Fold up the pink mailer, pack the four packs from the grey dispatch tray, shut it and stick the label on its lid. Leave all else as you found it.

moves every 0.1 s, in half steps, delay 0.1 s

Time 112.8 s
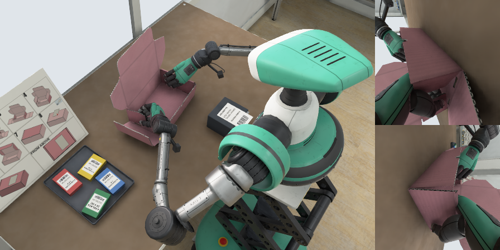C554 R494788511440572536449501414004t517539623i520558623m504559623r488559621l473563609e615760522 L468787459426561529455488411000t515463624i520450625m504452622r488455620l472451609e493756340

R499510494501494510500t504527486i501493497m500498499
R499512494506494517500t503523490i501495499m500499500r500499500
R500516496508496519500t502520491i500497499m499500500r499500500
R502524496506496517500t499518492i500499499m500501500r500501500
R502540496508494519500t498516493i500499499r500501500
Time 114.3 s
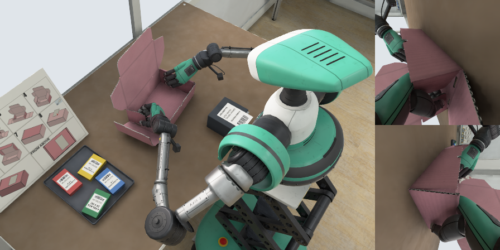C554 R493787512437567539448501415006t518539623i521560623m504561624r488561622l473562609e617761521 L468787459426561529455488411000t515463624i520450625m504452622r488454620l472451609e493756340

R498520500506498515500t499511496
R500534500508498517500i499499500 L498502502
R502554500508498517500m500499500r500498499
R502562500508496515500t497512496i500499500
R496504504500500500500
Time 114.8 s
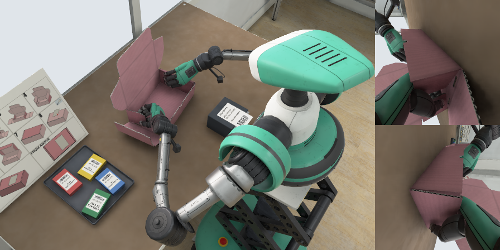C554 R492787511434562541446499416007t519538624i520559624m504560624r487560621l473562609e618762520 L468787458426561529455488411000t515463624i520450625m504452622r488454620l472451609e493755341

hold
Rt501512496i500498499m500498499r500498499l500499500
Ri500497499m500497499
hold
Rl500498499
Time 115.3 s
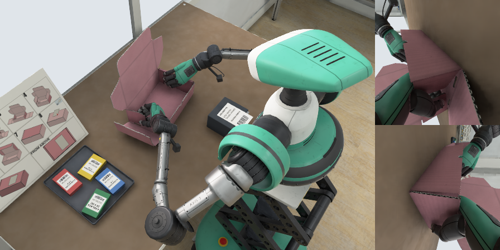C554 R492787512436565541446500416006t516539624i521559624m504561624r487561621l473562610e617762520 L467787459426561529455488411000t515463624i520450625m504452622r488454620l472451609e493756341

Ri500498500
Rt500507498i500499500m500499500r500499500l500499500 Lt501488496i500508497m500502499r500501500
Rt500501500i500499500m500499500r500499500l500500501 Lt500498500i500501500m500501500r500501500
Rt500499500i500501500m500501500r500501500l500501500 Lt500501500i500499500m500499500r500499500l500499500
Rt499499500i500502500m500502500r500502500l500502500 Lt500501500i500499500m500498500r500498500l500498500
Rt499499500i500503500m500503500r500503500l500503500 Lt500501500i500497500m500497500r500497500l500497500
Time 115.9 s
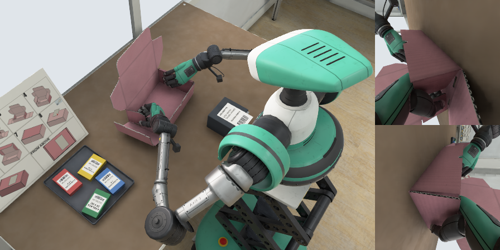C554 R492787512435564541446499416009t517537624i521560624m504562625r487562622l473562609e617762520 L467788459426561529455488411001t515466624i520448626m504451622r488454620l472450609e493756340

Rt499498500i500503500m500503500r500503500l500504500 Lt500502500m500497500r500497500l500497500
Rt499489500i500509501m500507500r500507500l500509500 Lt500507499i500489499m500491501r500493500l500489500
Rt499487500i500510501m500507500r500507500l500508500 Lt500514499i500487499m500486502r500481502l501484500
Ri500507501l500507500 Lt500517499i500485500m500485502r500483501l500485500
Ri500502500 Lt500510500i501490501m500488502l499488500
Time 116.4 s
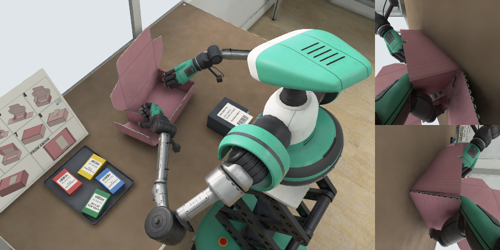C554 R492787512434563541446499416031t515525624i521571625m504570625r487571622l473572610e617762520 L467788459426561529455488411028t515478624i520434625m504436624r488436621l472434610e493756340

Lt500502500r500492500l500493500
Lt500498501
hold
Lt500498501
R500500502500496498500
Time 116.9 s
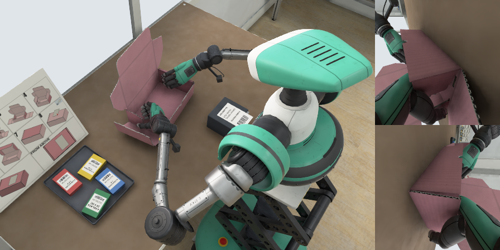C554 R492787512434563541446499416033t515523624i521571625m504571625r487571622l473574610e617762520 L467788459426561529455488411036t515480625i521429626m504429625r488429621l472427610e493756340

R500486502495488489500 Lt500499500
R500472500489482479500 L500494500
R500462498485484474500l499500500 L502484500
R502462496484490470500 L504472500498498498500
R505462493484496468500 L506458497495494491500
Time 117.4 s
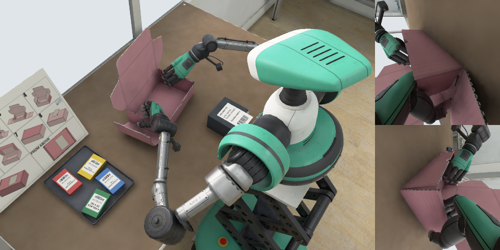C554 R493781511445579527456500410033t515523624i521571625m504571625r487571622l472574610e609757523 L468785459426561528456488411035t515479625i521429626m504429625r488429621l472427610e492755341

R507464493484500466500 L506448499490492485500
R505468495484500466500 L506446499487488477500
R504468496484500466500 L506446499485486474500t500499500
R505468495484500466500 L504448498485486472500
R505468495484500466500 L503450492486488469500t500498500
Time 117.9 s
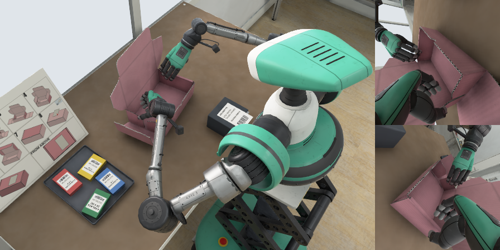C554 R495773509473595513456499410033t515523624i521571625m504571625r487571622l472574610e596749524 L470771458438578513462485409035t515479625i521429626m504429625r488428621l472427610e486752350

R505470495484500466500 L500456484490488467500
R502474480485502472500 L497462476494490466500
R491482445484512484500 L493470471498492466500
R482494416485520496500e491510491 L490474467502494466500
R481506406486522500500 L490478465504494465500
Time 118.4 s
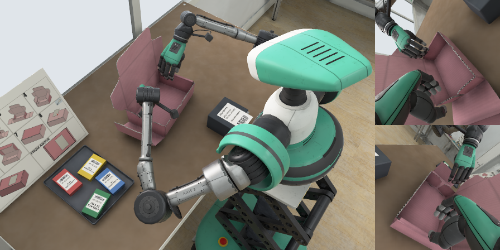C554 R494768498492600499448495414033t515523624i521571625m504571625r487571622l472574610e587747522 L469763451464593505466492406033t515477625i521429626m504429625r488428621l472427610e484748350

R483524421490518499500 L490478465504494465500
R486552453498510498500 L490480467504496465500
R489572479502504498500 L490480467504496465500
R493576493504502498500 L490482465502494466500
R495566495 L487484459506496469500
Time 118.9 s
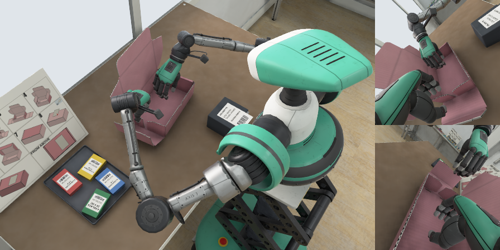C554 R491782486494600498441494420033t515523624i521571625m504571625r487571622l472574610e586753518 L468757442496600508470506405033t515477625i521429626m504429625r488428621l472427610e486746345

R498548496502500500500 L478496446516498480500
R500536498 L468504433523500489500
R500528500 L467508427523500493500
R500524500 L468508429523500493500
R500516500 L466510432525500493500
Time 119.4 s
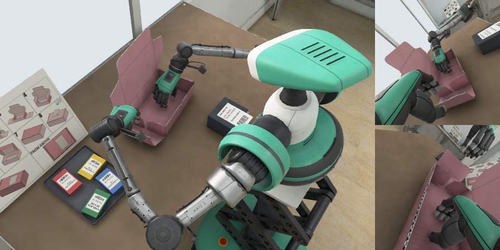C554 R490790486494600499441495420033t516523624i521571625m504571625r487571622l472574610e586756516 L461757425508596527472528408033t515477625i521429626m504429625r488428621l472427610e495742327

Rt499500500 L469510443521500493500
Rm500500501 L482506470e516498482
L493504493e502494496
Rt499501501
hold
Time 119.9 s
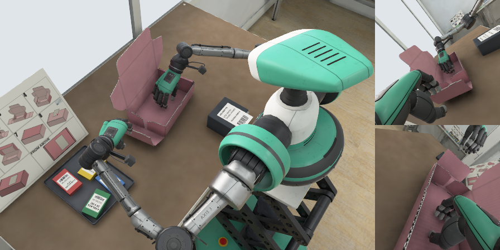C554 R490791486494600499441496420033t515523624i521571625m504571626r487571622l472574610e586756516 L457759418510593536473538411033t515477625i521429626m504429625r488428621l472427610e499741322

L500516502502500498500
L498556502511500495500
L498590504517500494500
L499600508519500494500e527566511
L506590515518500496500
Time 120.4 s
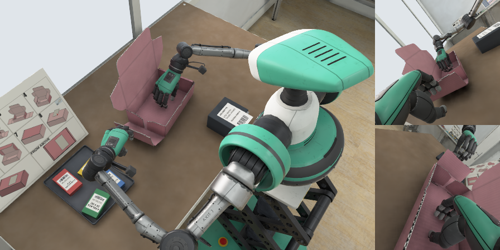C554 R490790486494600499441496420033t515523625i521571625m504571626r487571622l472574610e586756516 L457774419514588546475548416033t515477625i521429626m504429625r488428621l472427610e503752324

Rt499500500 L514572531516502496500
L519550542512502497500
L520522552510504497500
R500516502 L520504552510508497500
L518490550513512494500
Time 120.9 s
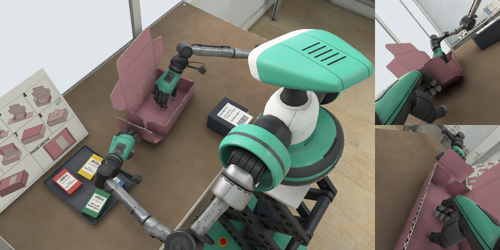C554 R490790486494600499441496420033t515522624i521571625m504571626r487571622l472574610e586756516 L463784430519581555474558423033t515477625i521429626m504430625r488428621l472427610e505763331

L518484548515512494500
L520484548517512494500m500498501
Rt499501500 L517480544515512492500
L512468535511508495500e487506526
L509462529506506497500e484494514
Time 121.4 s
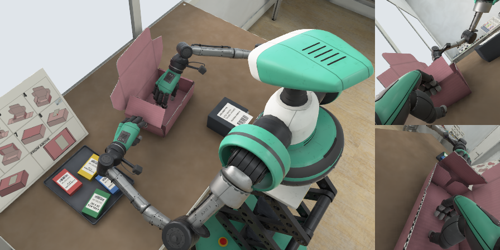C554 R490790486494600499441496420033t515523624i521571625m504571626r487571622l472574610e586756516 L468778442530572563470570435033t515477625i521429626m504430625r488428621l472427610e503768341

L512462531498506500500
L514468537492504503500
L515478541485500508500
L517490540477500511500
Rt498500501 L514500537471500513500
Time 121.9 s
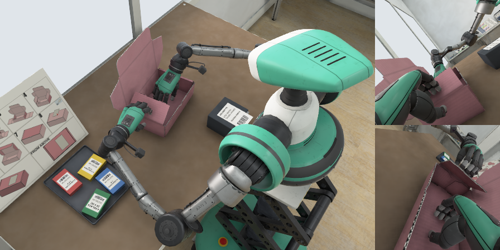C554 R490790486494600499441496420033t515523624i521571625m504571626r487571622l472574610e586756516 L472771451528579555465561429033t515477625i521429626m504429625r488428621l472427610e497764345

L509504527473500513500m500499500
L504504514
L500502504496500502500
hold
hold
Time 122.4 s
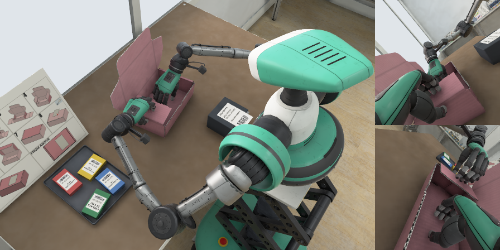C554 R490790486494600499441496420033t515523625i521571625m504571626r487571622l472574610e586756516 L474772454522587545461550423034t515478625i521429626m504428625r488428621l472427610e494761347

L498508504485500506500m501500500
L501514508471500513500
Rt499500500 L501516510466498520500m501501500
L501518510466498522500m500501500
Rt499500499 L497518510471498526500
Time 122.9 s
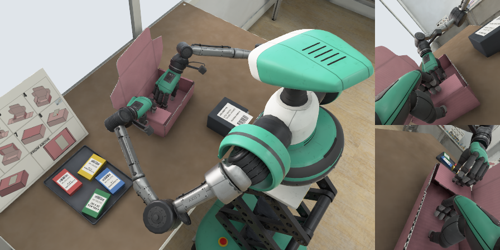C554 R490790486494600499441496420033t515523625i521571625m504571626r487571622l472574610e586756516 L474775454510597524457526414034t515478625i521429626m505429625r488428621l472427610e489757350

L493522509475498529500
L491526509480498533500
L487528510486498534500m499501500
L481532508500498534500
L475538507512500535500
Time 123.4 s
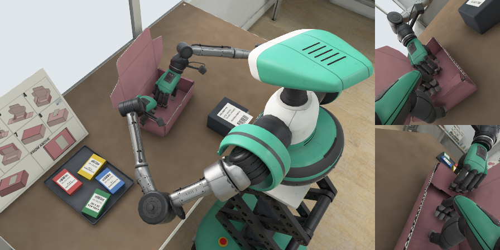C554 R491791486494600499441496420033t515523624i521571625m504571626r487571622l472574610e586756516 L470782456480598510455500411034t515478625i521428626m504429625r488428621l472427610e487755353

Rt498500501 L472542505516500536500i500502499m500499500
L475538507516500532500
Rt499499501 L482526502511500521500
Rt499499501 L490514499i499505500
Lm500501501
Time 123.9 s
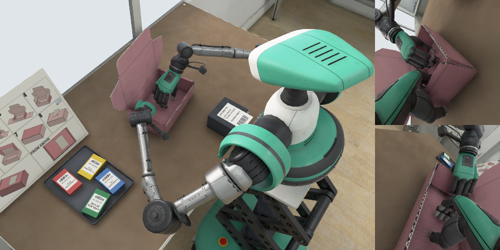C554 R491790486494600499441496420032t515523624i521571625m504571626r487571622l472574610e586756516 L466788458460589521455501411036t515478625i521426625m504428625r488428621l472427610e490757347

Li499506500
Lt500496500i500503499m501500500r500502500l500502500
L491504495t500494500i500501500r500504500l500504500
L489506493l500504500
Rt499498501 L489506491498500502500t500495500i500501500m500501500r500504500l500505500
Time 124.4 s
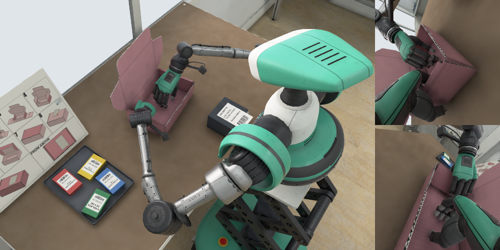C554 R491790486494600499441496420032t515523624i521571625m504571626r487571622l472574610e586756516 L465788458459589521455501411032t515472625i521424626m505427626r488431621l472430610e490757347

L489504489t500495500m499501500r500499500l500505500
L489504489l500506500
L489504489500498502500t500495499i500502499m500502499l500506500
Rt499497500 L491504491503498506500t500496499i500502499m500502499r500501500l500506500
L491504493505498509500t500496500i500501500r500501500l501501499
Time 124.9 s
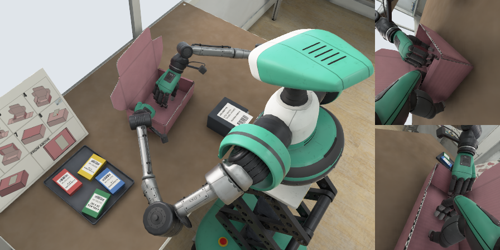C554 R491790486494600499441496420032t515524625i521571625m504571626r487571622l472574610e586756516 L464788456456587522454500411028t515466624i521421625m504424626r488428622l471436610e491756345

L493504493508498513500i500501500m500502499r500501500l501501499
L493504495508498515500i500501500m500501499
L493504495508498515500t500497500i500501500
L495504495508498517500t500496500i500501500m500501500
Rt499497501 L495504495508500517500i500501500m500501500
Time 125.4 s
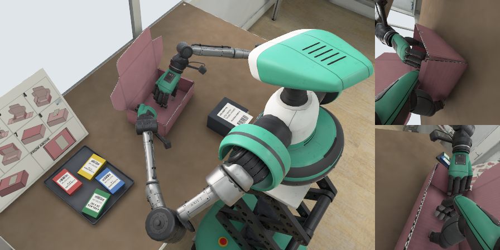C554 R490790486494600499441496420033t515523624i521571625m504571626r487571622l472574610e586756516 L464788456445579528455500411027t516463625i521418626m504422625r487427622l472436609e493756340

L496508496508500517500t500498499i500502500r500499499l501489500
L496510496508500515500t500493497i499506500m500504499l500488500
L497514494508500515500t500487495i499509499m500505499
L499516494508502515500t501486494r500501500
L500518496508502517500i500508499m500504499l500501500
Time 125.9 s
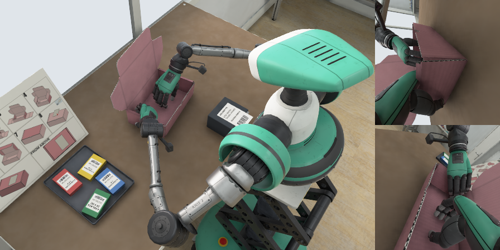C554 R490790486494600499441496420033t515523625i521571625m504571626r487571622l472574610e586756516 L463787456437571531456500410023t517460624i521421625m504425625r487427621l472424609e494756338

Rt498496500 L502520496508502517500t500487495l500501500
L501522494508504517500i500507499r500501500
L501522494508504515500r500501500
hold
hold
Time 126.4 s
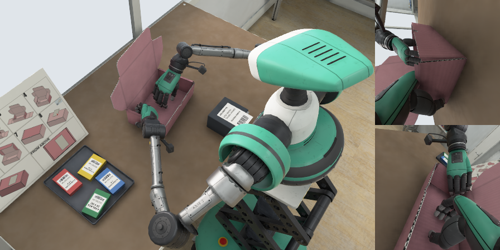C554 R490791486494600499441496420033t515523624i521571625m504571626r487571622l472574610e586756516 L463786456435569531456500410021t519460624i521423625m504426625r488429621l472425609e495756337

Lt499483493i500507499m500503499l500501500
Lt500473487i499514498m500506499
L502522496507504511500t501468483i499516497m500507498r500501500
L500522496505504507500t502467482i500516496m500507498r500504499l500502500
L500522496504504504500t502467482i500515496m500506498
Rt498497501 L500520496504506502500i500514497l500502500
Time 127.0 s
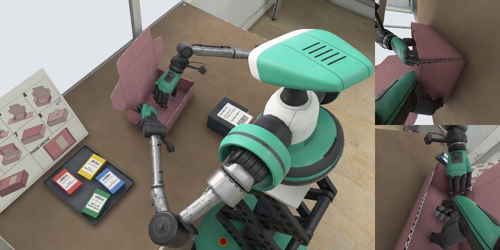C554 R490791486494600499441496420033t515522624i521571625m504571626r487571622l472574610e586756516 L463787456435570529458498409014t517458623i521429624m504430624r488432620l472427609e495757338

L500518496504506502500
L500516498504508500500r500499501e501488488
L500514498504508498500e499486488
L500512498504508496500r500498501l500499500
L502512500r500498500
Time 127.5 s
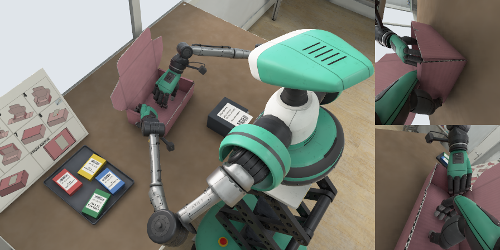C554 R491790486494600499441496420033t515522624i521571625m504571626r487571622l472574610e586756516 L463787455438573527458498409009t515456623i521432624m504432623r487431621l472428609e494755339

Rt499497501 Lt505471484m501503499
Lr500501500l500501500
Lr500503499
Lt505474486i500508498m500503500
L502512500507506505500t504478489i500505499m500501500r500499500l500499500
L502514502510508513500t504481491i500504499
